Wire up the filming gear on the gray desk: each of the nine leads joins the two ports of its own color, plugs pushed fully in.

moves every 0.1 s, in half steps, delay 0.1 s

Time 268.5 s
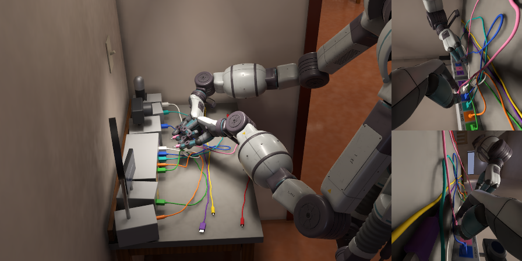C535 R472768626426557465531483406002t517542653i524574655m509554593e609716656 L479751587417553485525511404000t519456653i524430655m509445583e576726467

Rt505505500i501495500
Rt505503500i501496499
R499500497t505508498i501492497m500500498
R498494499t505512497i502488496m500499496
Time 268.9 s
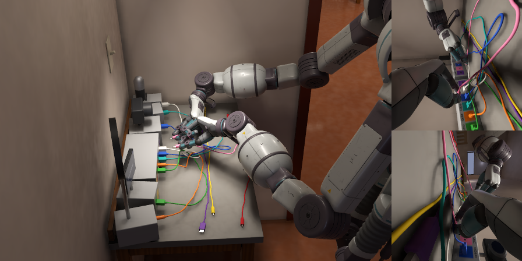C535 R472768626426557465531483407000t517544653i524571655m509554593e609716656 L479751587417553485525511404000t519456653i524430655m509445583e576726467

R498486499506504502500
R498476499517510505500t503510497i501491497m500500496
R498476499520512509500t503509498i501492498m500500496
R496480501518512508500t503508498i501493498m500500496
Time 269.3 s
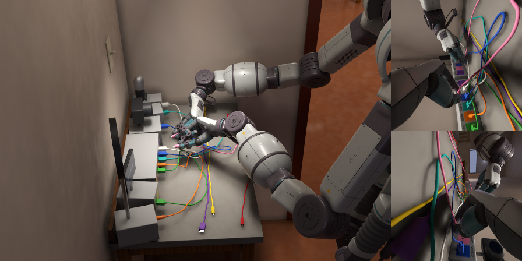C535 R471765626424558471528489405000t519545653i524570655m509554589e612717657 L478751587417553485525511404000t519456653i524430655m509445583e576726467

R493488502517512507500t503509498i501492498m500500496
R489490501515512507500t502508498m500500496e518496516
R490494499519512506500t502507498i501493498e514494515
R487496500525514506500t502506498i501494498m500501499
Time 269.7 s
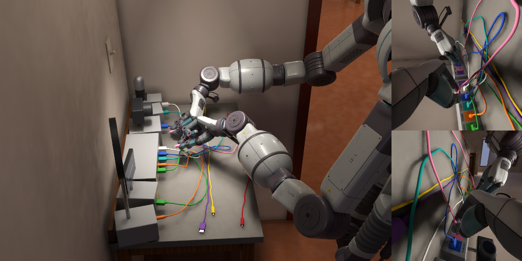C535 R470762627419557485520502402000t520545654i524571656m509554583e617717660 L479751587417553485525511404000t519456653i524430655m509445583e576726467

R490498497523510505500t502507498
Rm500501501
R498500499504502501500
hold
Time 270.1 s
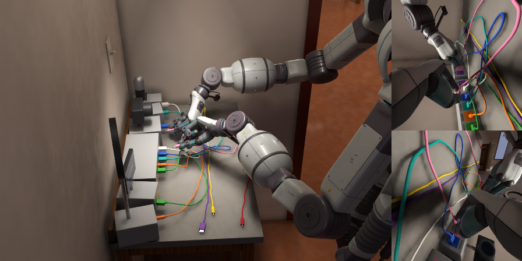C535 R468761627417555499513517402000t520544653i524571655m509555582e618716662 L479751587417553485525511404000t519456653i524430655m509445583e576726467

Rm500500501
hold
R498498499t502509498i502492498m500500499
R496496499t502510497m500500498
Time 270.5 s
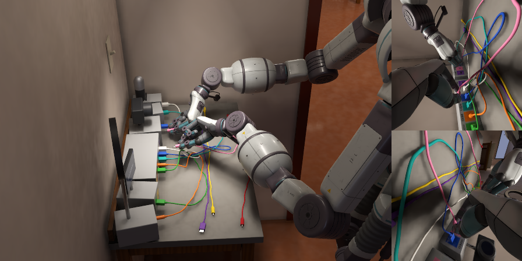C535 R467761627416555500512518402000t520544653i524571655m509555583e618716662 L479751587417553485525511404000t519456653i524430655m509445583e576726467

R494496500i501491497m500500497
R492500500m500501497
R492500498
R494500498
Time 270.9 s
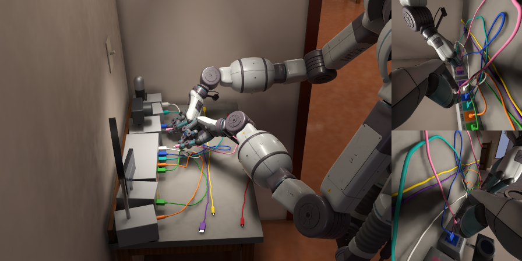C535 R466760627416555500512518402000t520545653i524570655m509556580e617716662 L479751587417553485525511404000t519456653i524430655m509445583e576726467

R496500499
R496500499
R496500499
R494500500
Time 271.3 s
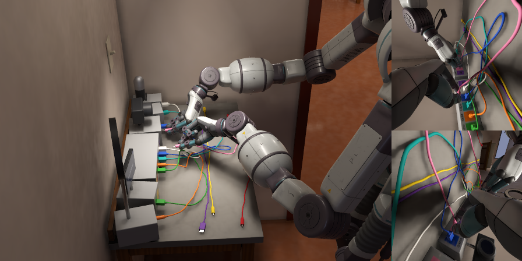C535 R465760627416555500512518402000t520545653i524571655m509556579e616715661 L479751587417553485525511404000t519456653i524430655m509445583e576726467

hold
hold
hold
hold
hold
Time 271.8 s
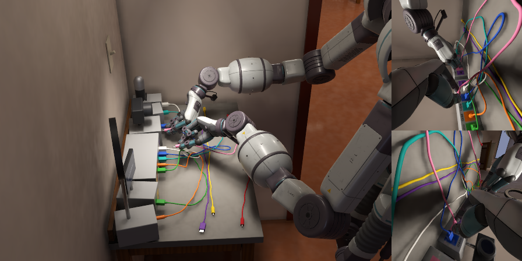C535 R464760627416555500512518402000t520545653i524571655m509556579e615715661 L479751587417553485525511404000t519456653i524430655m509445583e576726467

hold
R498502499t502510498i502490497m500500499
R496502499t502511497i502489496
R494502500
R494502500
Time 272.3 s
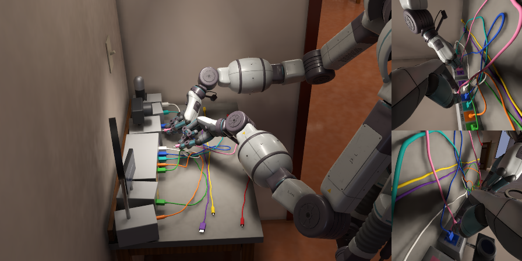C535 R464760627416555500512518402000t519545653i525570655m509556579e615715661 L479751587417553485525511404000t519456653i524430655m509445583e576726467

R492500500t502512496i502488496
R492500500t502514496i502486496
Rt502516495i502484495
Rt503518494i503481493
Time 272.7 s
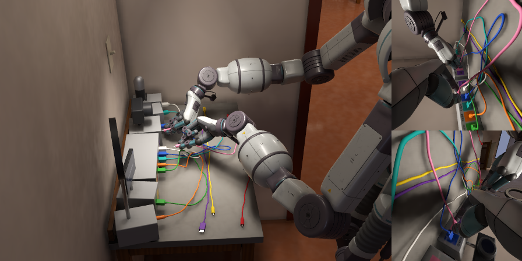C535 R463760627417555500512518402000t520545653i525570655m509556579e614715661 L479751588417553485525511404000t519456653i524430655m509445583e576726467

Rt503520493i503480492
Rt504523492i504478491
hold
Rt504522492
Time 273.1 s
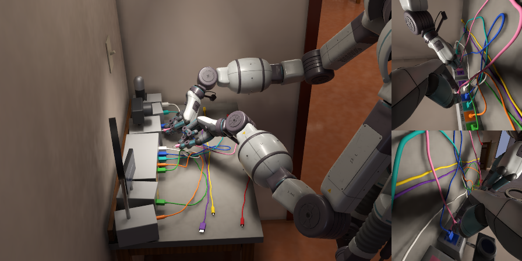C535 R463760627417555500512518402000t520545653i525569655m509556579e614715661 L479751587417553485525511404000t519456653i524430655m509445583e576726467

R494502498i502480492
R495502496
R495502494t504521493
hold
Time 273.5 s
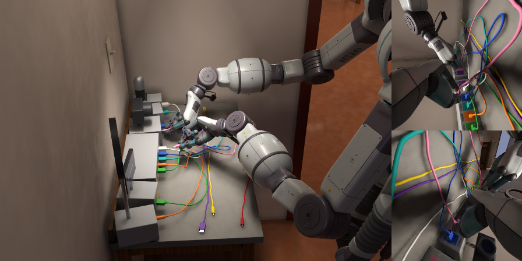C535 R463760627417555500512518402000t519545653i524569655m509556579e614715661 L479751587417553485525511404000t519456653i524430655m509445583e576726467

hold
hold
R498502499
R499502502
hold
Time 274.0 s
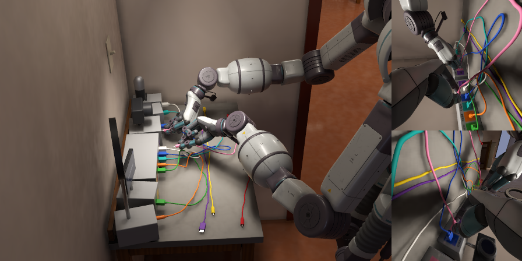C535 R463760626416555500512518402000t520545653i524569655m509556579e614715660 L479751587417553485525511404000t519456653i524430655m509445583e576726467

Rt503515495i503486495
Rt501505499i501495499
Rt500499500i500501500
hold
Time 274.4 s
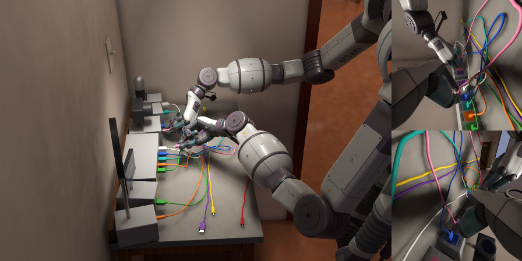C535 R463760627416555500512518402000t519545653i525570655m509556579e614715661 L479751587417553485525511404000t519456653i524430655m509445583e576726467

Rt500499500
Rt500499500i499500500
Rt500497500i499503500
Rt500495500i499504500
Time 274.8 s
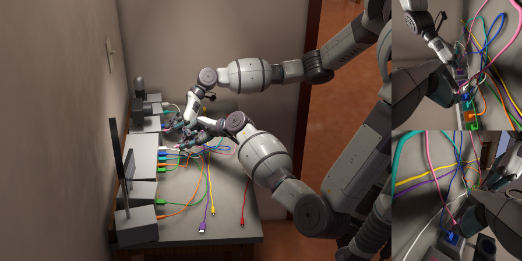C535 R463761627416555500512518402000t519544653i524572655m509556579e614715660 L479751587417553485525511404000t519456653i524430655m509445583e576726467

Rt500494500i499504499
Rt501494500i500502499
Rt501494501
Rt501494501
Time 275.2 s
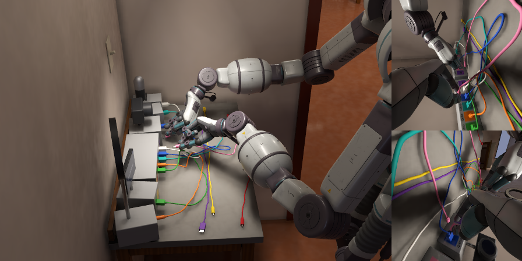C535 R463761626416555500512518402004t519542652i524575655m509556579e614715660 L479751587417553485525511404000t519456653i524430655m509445583e576726467

Rt500494501
Rt500493501
R501500504
R503500505498500499500t502496501i500501500m500498514
R510498507492498498500t502502500i500497499m500498513
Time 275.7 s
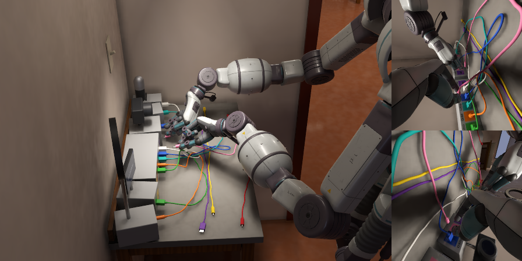C535 R463761626417555499512517402005t520541652i524576654m509556579e614715660 L479751587417553485525511404000t519456653i524430655m509445583e576726467

R518496510485496493500t503505499i501494498m500500505
R523500514478492489500t502508498i501491498m500500496
R523504514476490488500t501507498m500500496
R515508513478488489500m500500496
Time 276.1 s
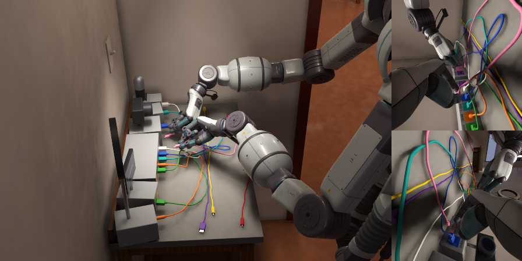C535 R468761628420559489517505402000t522547651i525569652m509554586e615715661 L479751588417553485525511404000t519456653i524430655m509445583e576726467

R503508509482488490500t499492503i499509503m499501507
R498510508484488491500t499491503
R498512508486488491500i499507502
R498514506487490489500m500500502
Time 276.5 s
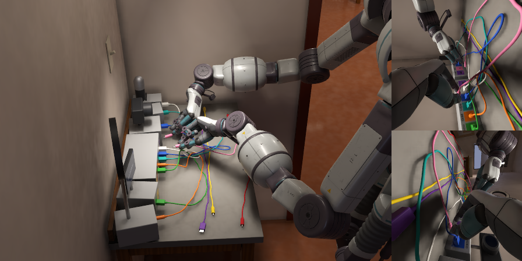C535 R469763629426562474526490404003t521541653i524575655m508555592e610714660 L479751587417553485525511404000t519456653i524430655m509445583e576726467

R496518505488494490500
R497520503
R498516499
R500512500500500500500
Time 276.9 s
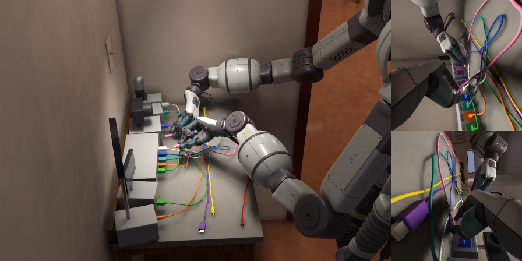C535 R469766630430563467529483406004t521541653i524576655m508554593e603712657 L479751587417553485525511404000t519456653i524430655m509445583e576726467

Rt502498501
R499506502t502497501
hold
hold
R501506498500504508500t504496501
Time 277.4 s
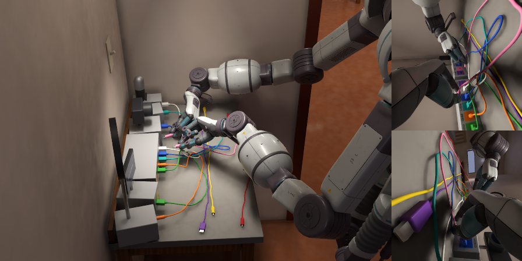C535 R469767630430563467529483406003t520542653i524576655m508554593e603712657 L479751587417553485525511404000t519456653i524430655m509445583e576726467

R501508498499506516500t503500501i500497500
R501508498500504515500t502504500i501494500
Rt502505500i501494500
Rt502506500i501494500
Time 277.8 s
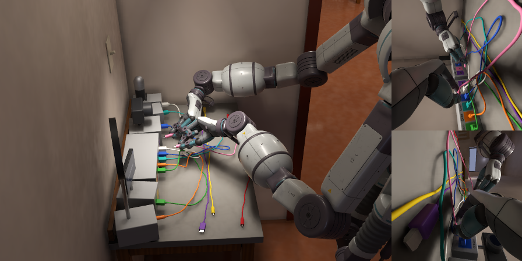C535 R469767630424557469528485405000t519543653i524572655m508554593e607715656 L479751587417553485525511404000t519456653i524430655m509445583e576726467

Rt502505500i501494500
Rt502500500i500497500
Rt502506499i501492498m500500499
Rt503511497i502488496m500499496
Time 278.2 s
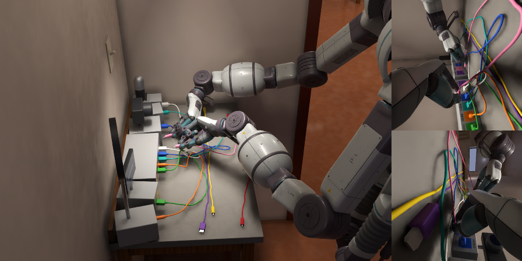C535 R469767630424557469528485405000t520545654i525568656m508554593e607715656 L479751587417553485525511404000t519456653i524430655m509445583e576726467

Rt503515496i502485495
Rm500500496
Rm501500496
Rm501500496
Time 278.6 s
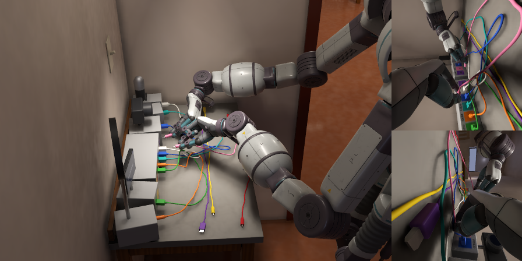C535 R468767630424557469528485405000t519547654i525567656m508554588e607715656 L479751587417553485525511404000t519456653i524430655m509445583e576726467

Rm500500496
hold
R500500500m500500496
R503496499
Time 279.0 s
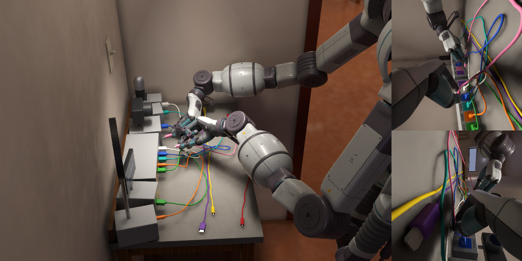C535 R469767630424557469528485405000t520547654i525567656m509554584e607715656 L479751587417553485525511404000t519456653i524430655m509445583e576726467

R506492500504504501500t503512496i502488496m500500497
R508488500510508503500t502509497i501491497m500501498
R509484499514510509500t502508498i501492498m500502499
R508482494519512514500t502508498e550510520
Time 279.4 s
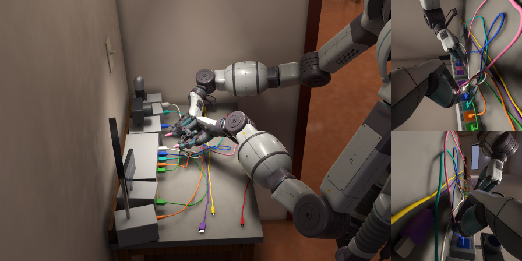C535 R470766630422557475524490403000t520546653i525567656m509555580e611716657 L479751587417553485525511404000t519456653i524430655m509445583e576726467

R511488491524512516500m500500501
R509488490528512519500t503510497i502490497
R507488492524510518500t503512497i502489497m500500499
R507492492519508514500t502511497i501490497
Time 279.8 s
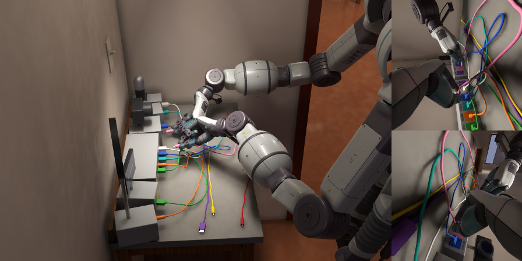C535 R471762629413549493514512402000t520546654i525566656m509555580e624719661 L479751587417553485525511404000t519456653i524430655m509445583e576726467

R504496495510504507500t502510497i501492497
Rt502510498m500500501
hold
Rt502512497i501493498m500500502
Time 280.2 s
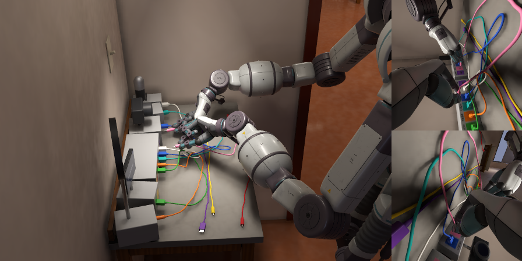C535 R472761628411546497512517402000t520544654i525564655m509555580e626719662 L479751587417553485525511404000t519456653i524430655m509445583e576726467

Rt502513497i501493498
hold
R501500498499502504500
R499502496500504508500
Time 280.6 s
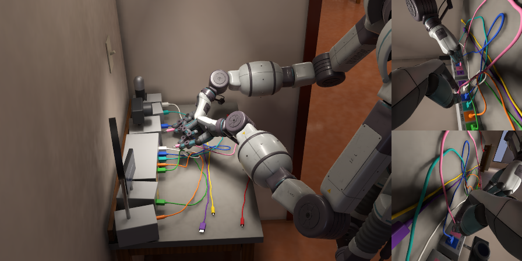C535 R472761628411546497512517402000t519545655i525566655m509556581e626719662 L479751587417553485525511404000t519456653i524430655m509445583e576726467

R499506496499506510500
R497504495501508511500
R497502495500506508500
R499500497
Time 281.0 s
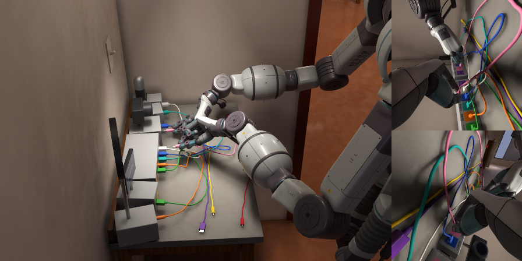C535 R471762627408539501506517402000t519546655i525566655m509556581e629722658 L479751587417553485525511404000t519456653i524430655m509445583e576726467

hold
hold
R497500501
R494498500
hold
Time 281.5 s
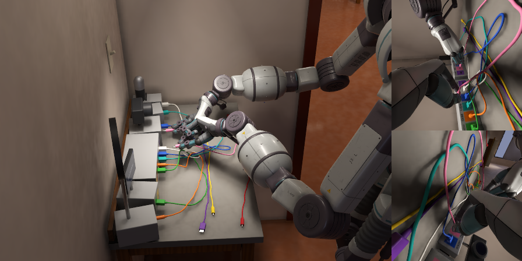C535 R471762627408539501506517402000t519546655i525566655m509556581e629722658 L479751587417553485525511404000t519456653i524430655m509445583e576726467

R494500498
R494502498
R494500500
hold
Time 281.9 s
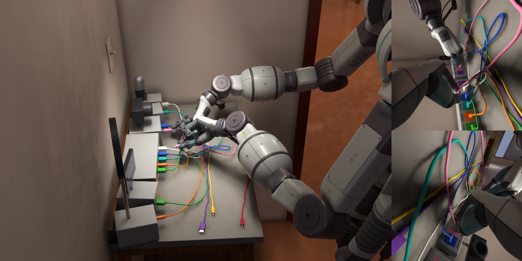C535 R469761627408539501506517402000t519546655i525566655m509556581e628722658 L479751587417553485525511404000t519456653i524430655m509445583e576726467

R498498499
Rt503513497i502490497
R498500499t502512497i501491497
Rt503514496i502489496
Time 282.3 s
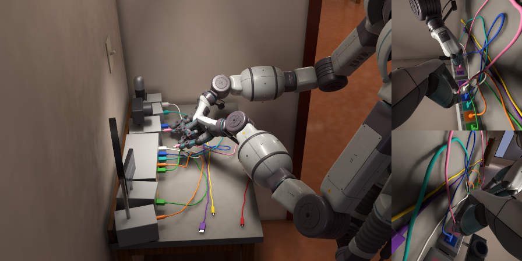C535 R469761627408539501506517402000t520546655i525566655m509556581e627722658 L479751587417553485525511404000t519456653i524430655m509445583e576726467

R496502499i502488496m500500499
R494500500t503517495i502487496m500500498
R494500500t503518495i502487496
R492500500t503519494i502486495
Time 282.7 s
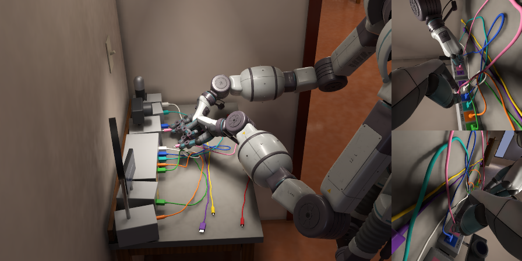C535 R469761627408539501506517402000t520545655i525564655m509556580e627722658 L479751588417553485525511404000t519456653i524430655m509445583e576726467

Rm500500499
hold
hold
R494502498
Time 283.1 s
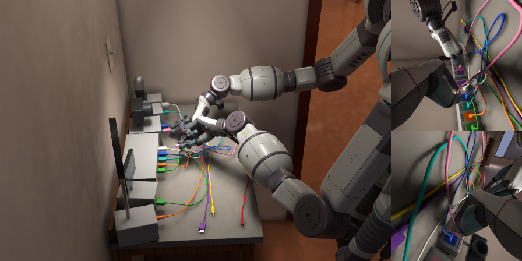C535 R469761627408539502506517402000t520545655i525564655m509556579e627722657 L479751588417553485525511404000t519456653i524430655m509445583e576726467

R493502496
R491502495
hold
R490500497
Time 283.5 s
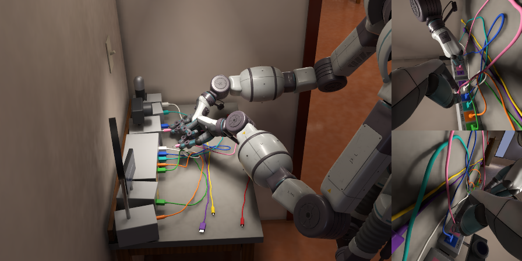C535 R468762627408539502505517402000t520545655i525564655m509556579e626722657 L479751588417553485525511404000t519456653i524430655m509445583e576726467

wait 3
R490500497
R489500496
R487500496
R489502496
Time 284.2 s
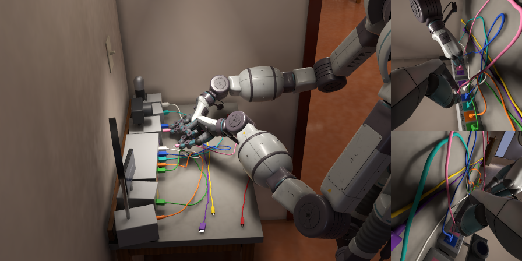C535 R468762627408539502505517402000t520545655i525564655m509556579e626722657 L479751587417553485525511404000t519456653i524430655m509445583e576726467

hold
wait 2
R489500496t503523493i503483494
R484500497t503524493i503482493
R482500497
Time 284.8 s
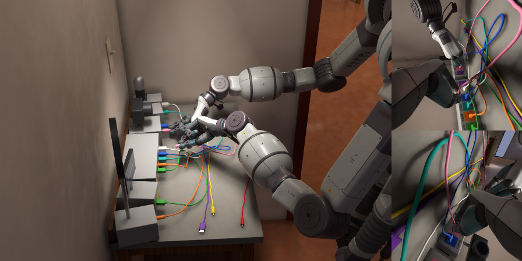C535 R468762627408539502505517402000t519544655i525563655m509556579e626722657 L479751588417553485525511404000t519456653i524430655m509445583e576726467

R482500497
hold
hold
R480500496t505529490i505476490
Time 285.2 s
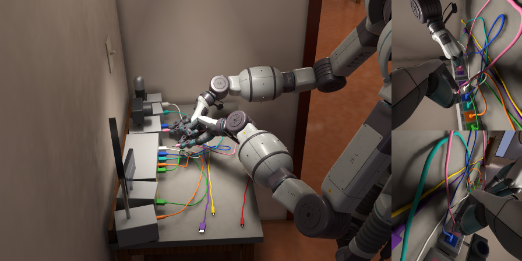C535 R468762627408539502505517402000t519545655i525564655m509556579e625722657 L479750588417553485525511404000t519456653i524430655m509445583e576726467

R477500495t505531489i505474489
R477500495t505531488
R476500497
hold
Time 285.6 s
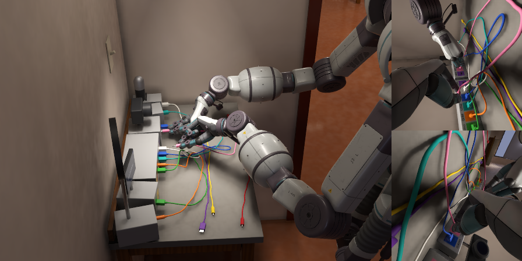C535 R467761626408539502505517402000t520546655i525564655m509556579e625722656 L479750587417553485525511404000t519456653i524430655m509445583e576726467

hold
hold
R480502504
hold
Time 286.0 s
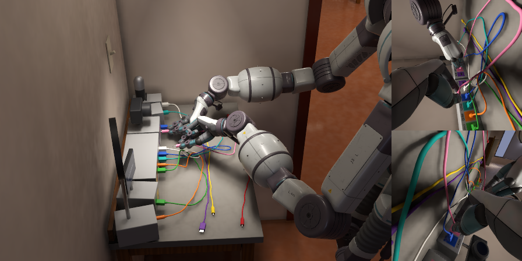C535 R466761625408539501506517402000t520546655i525564655m509556579e624722656 L479750587417553485525511404000t519456653i524430655m509445583e576726467

hold
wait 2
R480502504
R479504502
R477504501
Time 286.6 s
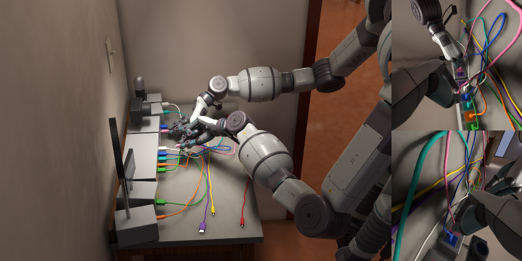C535 R466761626408539501506517402000t520546654i525564655m509556579e624722656 L479750587417553485525511404000t519456653i524430655m509445583e576726467

R477504501
Rt504526491i504478491
Rt503521493i503482493m500500501
Rt503516495i502487495m500500503
Rt503513497i502490497m500499505
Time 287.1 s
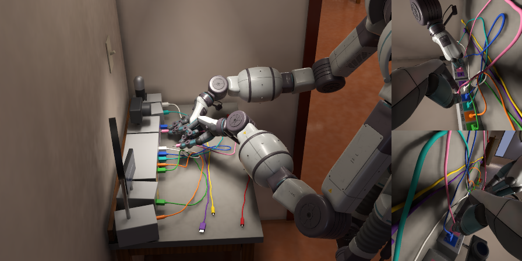C535 R466761626408539502505517402000t520546654i525565655m509556579e624722656 L479750588417553485525511404000t519456653i524430655m509445583e576726467

R477504499m500499505
R477504501m500499504
hold
R476504503m500500502
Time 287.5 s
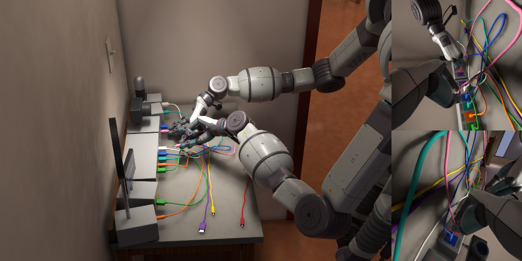C535 R466761626408539502505517402000t520547655i525566656m509554585e624722656 L479750587417553485525511404000t519456653i524430655m509445583e576726467

R475504505
hold
hold
hold
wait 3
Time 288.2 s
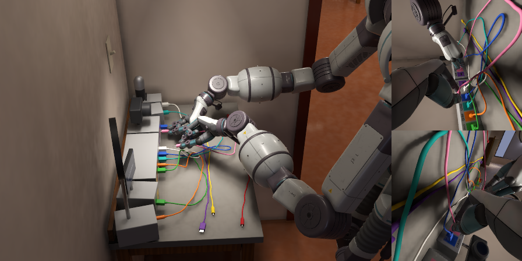C535 R466761626408539501506517402000t521547655i525567656m509554587e624722656 L479750587417553485525511404000t519456653i524430655m509445583e576726467

hold
hold
hold
hold
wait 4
